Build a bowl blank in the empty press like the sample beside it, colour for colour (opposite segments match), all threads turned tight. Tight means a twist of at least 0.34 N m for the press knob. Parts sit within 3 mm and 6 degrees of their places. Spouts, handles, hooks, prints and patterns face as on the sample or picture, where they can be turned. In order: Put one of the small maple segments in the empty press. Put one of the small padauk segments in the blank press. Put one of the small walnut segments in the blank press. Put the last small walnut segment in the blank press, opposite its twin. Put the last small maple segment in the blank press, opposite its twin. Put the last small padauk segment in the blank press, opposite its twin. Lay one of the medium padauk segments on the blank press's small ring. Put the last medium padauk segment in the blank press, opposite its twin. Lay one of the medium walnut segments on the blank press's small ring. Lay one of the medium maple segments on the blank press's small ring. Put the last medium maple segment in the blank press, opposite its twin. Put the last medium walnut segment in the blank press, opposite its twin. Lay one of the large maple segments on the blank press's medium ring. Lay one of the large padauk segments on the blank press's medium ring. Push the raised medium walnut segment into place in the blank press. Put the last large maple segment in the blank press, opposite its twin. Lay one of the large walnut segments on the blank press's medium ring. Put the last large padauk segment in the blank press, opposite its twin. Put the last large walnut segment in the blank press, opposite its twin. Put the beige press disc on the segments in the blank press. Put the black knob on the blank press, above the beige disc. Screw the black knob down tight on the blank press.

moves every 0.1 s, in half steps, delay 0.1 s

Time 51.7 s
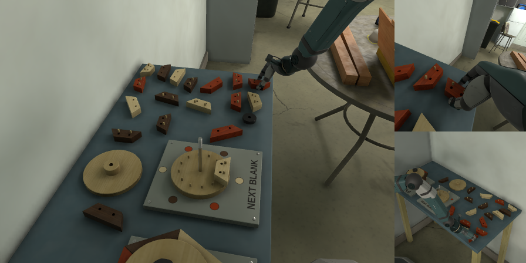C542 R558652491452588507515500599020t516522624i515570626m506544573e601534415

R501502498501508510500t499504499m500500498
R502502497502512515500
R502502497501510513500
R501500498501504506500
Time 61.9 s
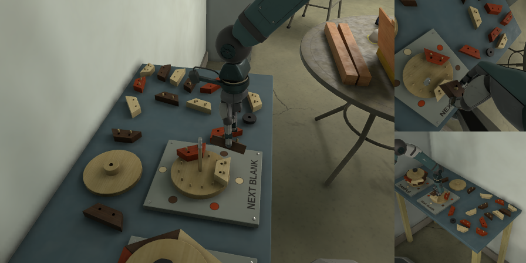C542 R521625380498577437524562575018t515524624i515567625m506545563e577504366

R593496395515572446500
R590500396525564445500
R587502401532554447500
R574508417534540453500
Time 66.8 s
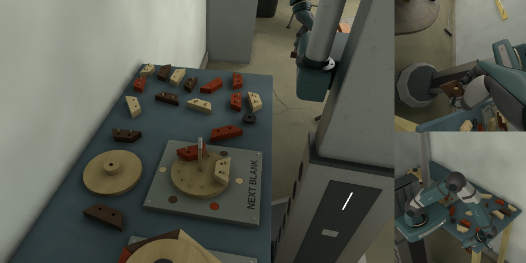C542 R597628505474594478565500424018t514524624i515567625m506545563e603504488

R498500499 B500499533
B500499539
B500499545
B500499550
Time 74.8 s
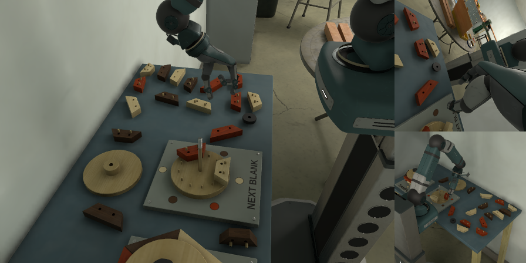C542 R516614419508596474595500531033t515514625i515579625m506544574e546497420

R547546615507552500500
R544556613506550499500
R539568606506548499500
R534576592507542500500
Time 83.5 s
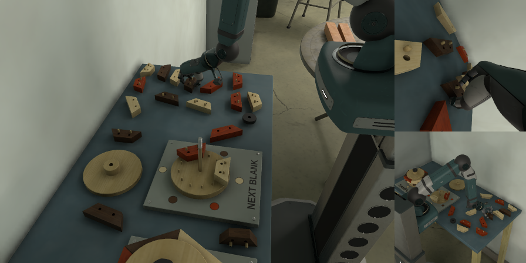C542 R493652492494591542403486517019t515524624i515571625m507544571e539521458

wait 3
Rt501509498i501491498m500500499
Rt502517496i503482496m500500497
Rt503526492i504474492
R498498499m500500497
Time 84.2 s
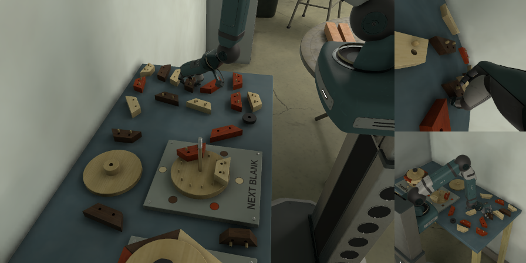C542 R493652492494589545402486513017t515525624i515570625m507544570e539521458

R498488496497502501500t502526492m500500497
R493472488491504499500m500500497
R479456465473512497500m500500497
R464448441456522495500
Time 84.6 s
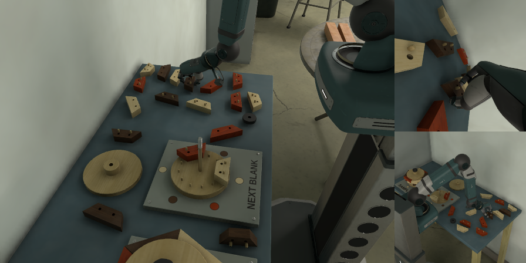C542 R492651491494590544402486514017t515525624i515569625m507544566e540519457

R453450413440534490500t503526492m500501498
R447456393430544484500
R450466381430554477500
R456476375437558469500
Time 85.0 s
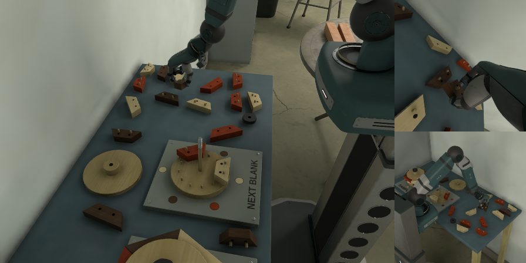C542 R484640473505600504408503539017t515525624i515569625m507545563e543507446

R464482370445562463500
R472486366456566458500
R481490362466568452500
R489494360477570450500
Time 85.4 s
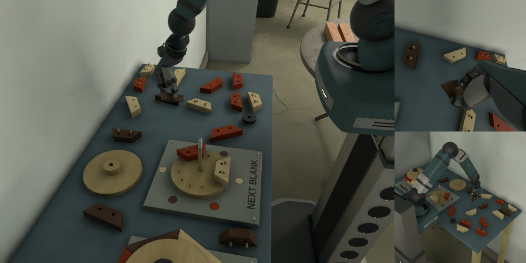C542 R477636446520589459438544565017t515525624i515569625m507545563e538507435

R499498360491570447500
R508498361503568443500
R517500361516564441500
R524500366528558444500
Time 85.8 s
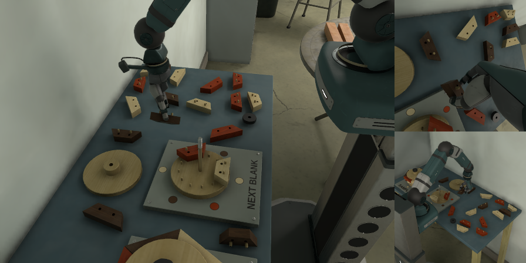C542 R476634416525576440496563578017t515525624i515569625m507545563e531513421

R528502373539552449500
R533504381548546455500
R536508390554538461500
R539510401555530469500
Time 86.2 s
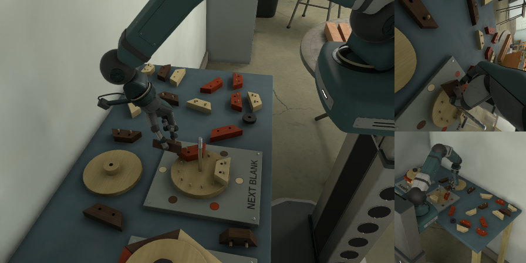C542 R482634388531581450547533582017t515525624i515569625m507545563e525526402

R536512421550522477500
R529514440541516484500
R518514464528510489500
R510514480515504495500
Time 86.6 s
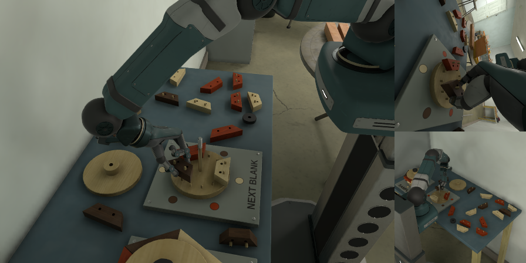C542 R490636371540588475563493577017t515525624i515569625m507545563e523541386

R506510494506502499500
R502504501
hold
hold
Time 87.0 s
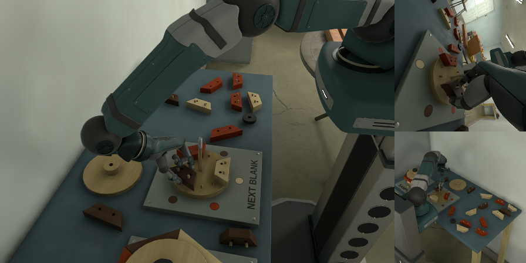C542 R491638369541589481565487575017t515525624i515569625m507545563e523546384

R499506502
R499514502499500502500
R502518501
R502516501
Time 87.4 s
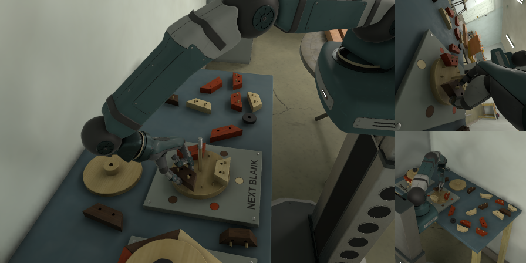C542 R491639369541589480565487575017t515525624i515569625m507545563e523547384

R500516500
R500516500
R500520500
R502524501
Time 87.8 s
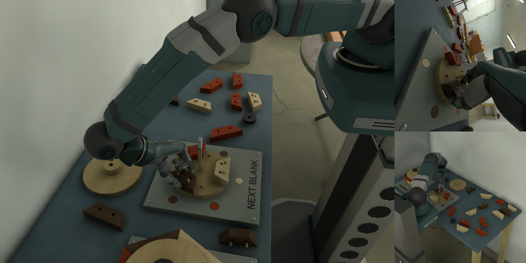C542 R491642369540589480565487575017t515525624i515569625m507545563e523549384

R502522501
hold
hold
R502506501t502513497i502487497
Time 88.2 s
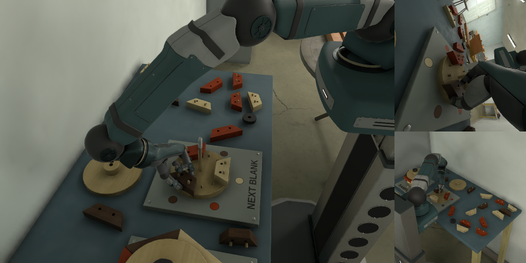C542 R491644369540589480565488575017t514525624i515569625m507545563e522551384

R503498499t501500500i500499500
R503498499t500498500i500502500
R501496498t500497500i500504500
R500484500t500492500i500508500m500499503
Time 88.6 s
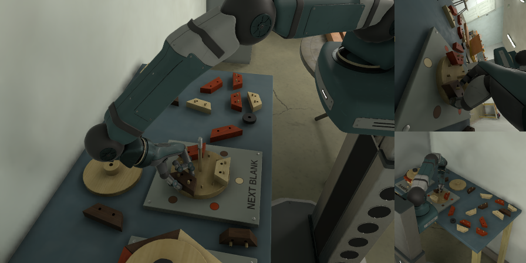C542 R491644369540589480565487575020t514523624i514571625m507545563e523550384

R501470498497498501500t501492500m500499506
R506462494483486504500t501495500i501503500m500500506
R515460488465470506500t501499500m500500506
R521466482450454508500m500500505
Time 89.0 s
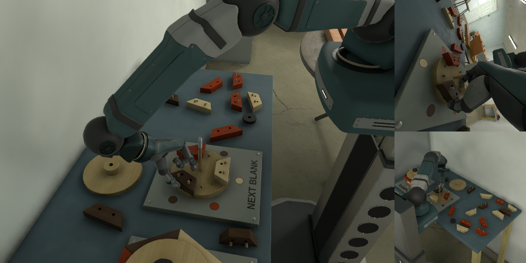C542 R491639368540589477562492578031t514515624i515578625m507544568e524543384

R524478477442442508500t500505500i500496500m499499504
R523488475441434510500t501508499i501494499
R523492475443430511500t500503500i500497500m500500501
R522492473446428513500t501508499i501493499m500500499
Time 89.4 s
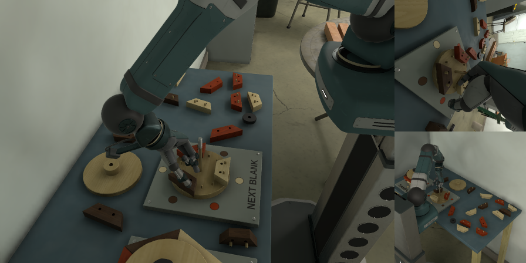C542 R496633363547579461528529592024t515520624i515574625m506543574e530526385

R523494472451424514500t500499500i500502500m500500501
R522496469456422517500i500502500m500500501
R522496469460420518500i499503501
R524496470465420518500
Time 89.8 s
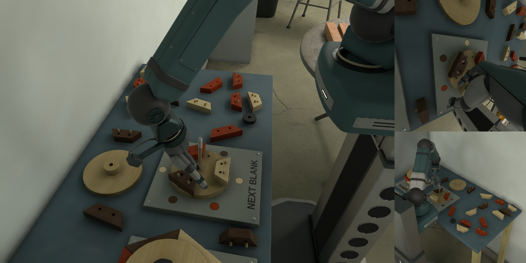C542 R501632357561570464476560576021t515522624i516573625m506543574e537515384

R523498472468418520500
R524498470472416522500
R524498470474416522500
R527498469478416524500
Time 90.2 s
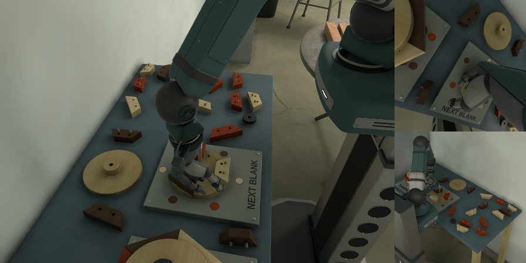C542 R507632352566573485433567532023t515520624i515574625m506543575e544508383

R527500469481416526500
R528500471486416526500
R528500471489414529500
R530502472490416531500
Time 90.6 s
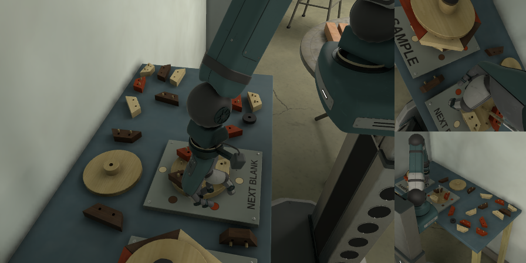C542 R512632346553584512419554476023t515520624i515574625m506543575e550503381

R533504471493416533500
R534504472495418535500
R534508472497418538500
R533510474499420539500
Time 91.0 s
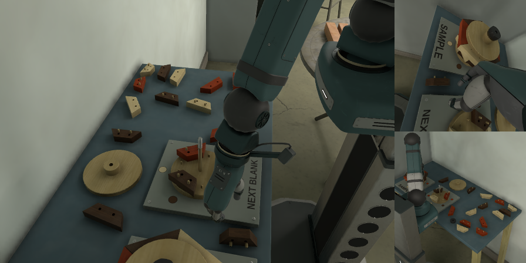C542 R516633341517594530439534428023t515520624i515574625m506543575e557499378

R534514477499426539500
R530516479501438536500
R525518483502450530500
R516518489502466520500
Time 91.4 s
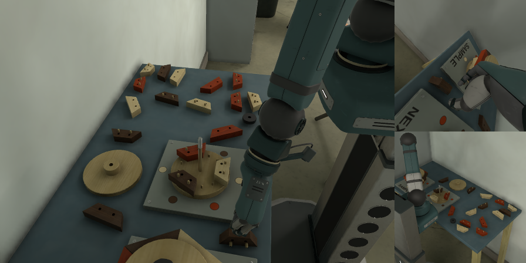C542 R521636336475593527477522405023t515520624i515574625m506543575e561499374

R510516495501480513500
R505510496
R501504498499498502500
R500500500
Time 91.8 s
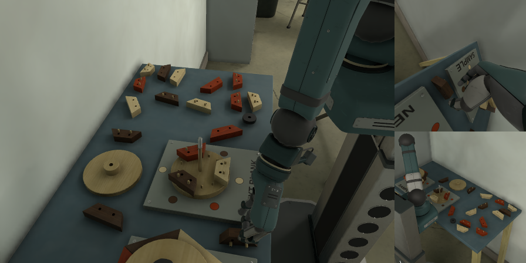C542 R523639334461589523492521403023t515520624i515574625m506543575e561501371

hold
R500502500
R500514500
R498528499t500505500i500495500
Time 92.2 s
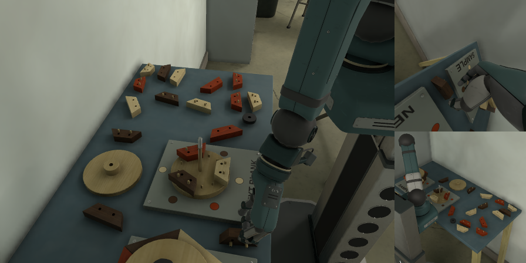C542 R523639334461589522491521403023t515520624i515574625m506543575e561501371

R497536501
R497536501i500495500
R500532500t500503500i500494500
R502524501t500503500
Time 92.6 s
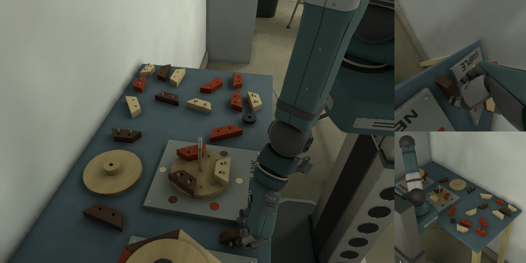C542 R522646334461589522491521403017t515525624i515569626m506543575e557506368

R500512500i500494500
Rt500503500i500494500
Rt500503500i500499499
Ri501495498
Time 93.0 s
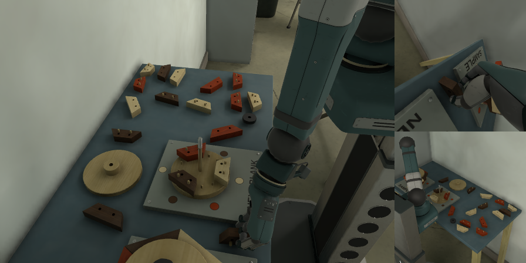C542 R522649334461589522491521403011t515527624i515563626m506543575e556509366

Rt501513496i502486495m500500497
Rt502521493i504477492
R500498500t502525491i504476490m500500497
R499486502i504476490m500500497
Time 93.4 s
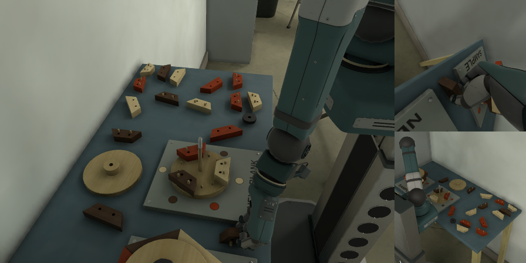C542 R522649334461589522491521403008t516529624i516561625m506543572e556509366

R494472506500502500500m500500497
R474450514496510502500t505523492m500500497
R451434525492518502500m500500497
R425430543488528504500
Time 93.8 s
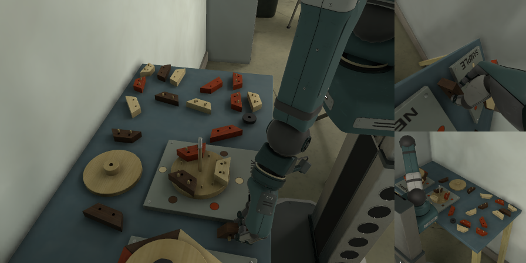C542 R520643335461589522488519403008t514530624i515561625m506544569e557505370

R406436559484536506500m500500497
R396448574482540510500
R397458584481542512500m500500497
R403468597480542513500
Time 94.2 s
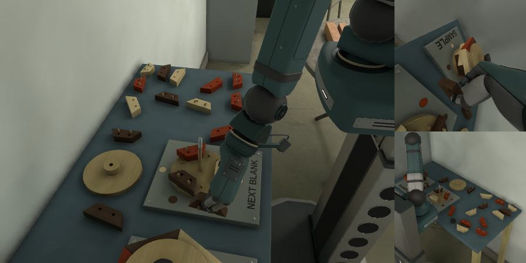C542 R503630346462590522465508407008t516530624i516561625m506544565e556497382

R411476607480542516500
R425484618479544518500m500501499
R441492626478544519500
R459498635477544521500
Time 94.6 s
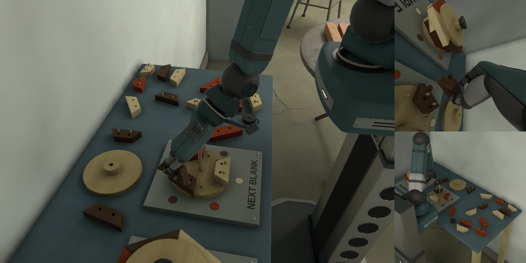C542 R485625366460589520438490422008t516530624i516561625m506544563e550497393

R476506639479542522500
R494514641482542521500
R508522640483540523500
R525530637484538521500
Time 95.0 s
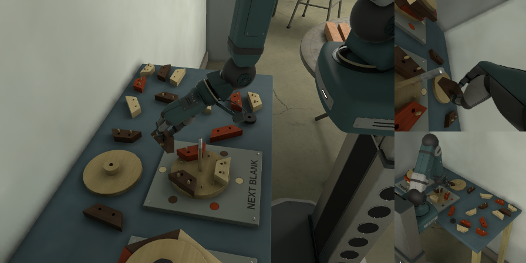C542 R479625393453586520421469447008t516530624i516561625m507545563e542501405

R535538631487538520500
R545548623490536520500
R548556611491532518500
R541562585493526515500
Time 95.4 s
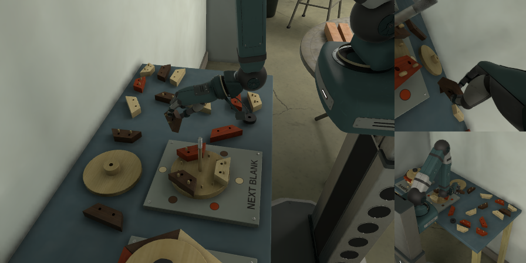C542 R485632419447581524416453473008t516530624i516561625m507545563e531513418

R531562560496518510500
R519550533500510504500
R509534515
R504518505500502500500
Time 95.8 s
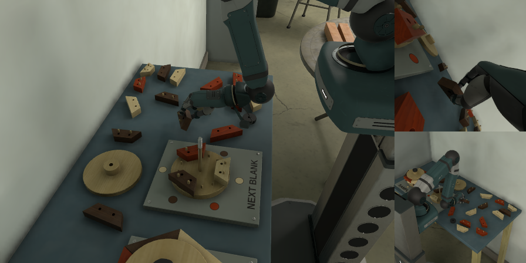C542 R492644432445578529417446487008t516530624i516561625m507545563e522531428

hold
hold
hold
R500506500
R500514500
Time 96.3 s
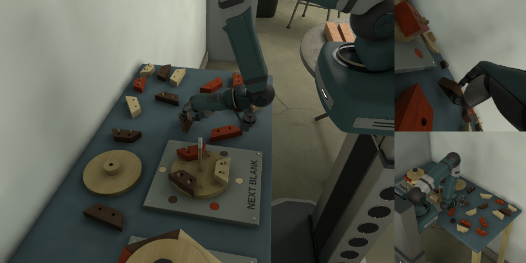C542 R492646433445578529417446487008t516530624i516561625m507545563e521534429

R499514502
R500510500t503518494i503482493
R500506500t501506498i501494498
Rt500499500i500501500
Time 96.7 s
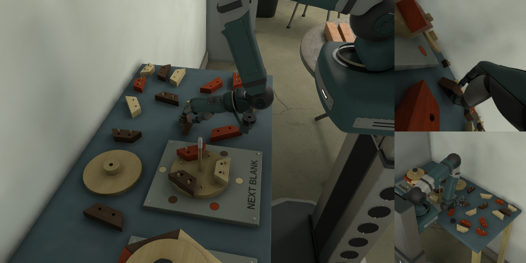C542 R492649433445578529417446488008t516530624i516561625m507545563e520537429

Rt500497500i500503500
Rt500495500i500504500
Rt500494500i500506500m500499505
Rt500497500m500500506
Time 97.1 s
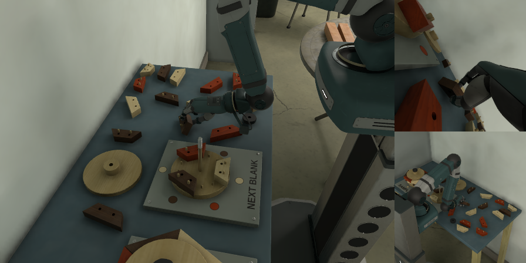C542 R492649433445578529417446487013t515526624i516565625m507545563e520537429

Rm500500506
Rt500501501m500500506
R507500500m500499505
R513500499
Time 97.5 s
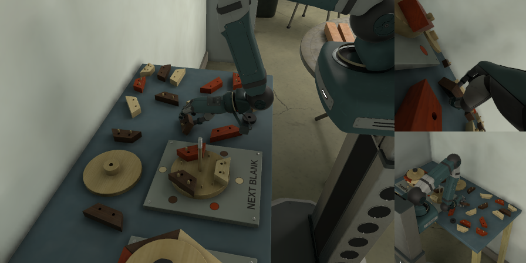C542 R492649433445578529417446487019t515523624i516569625m507544570e520537429

R517500499
R518500497m500500501
R518500497
R515500498
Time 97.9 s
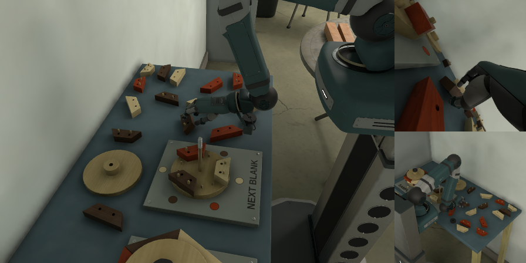C542 R495649433445578529417446488018t515524625i516570625m507543574e520538429

R510500499
hold
hold
R500500500
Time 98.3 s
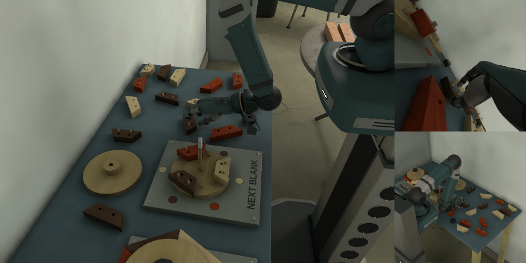C542 R497649432445578529417446488018t515524625i516570625m507543574e520539429

R500498500
R500486500499500497500
R499472502498500492500
R494462501495500478500
R491458504494500465500t500494500i500506500
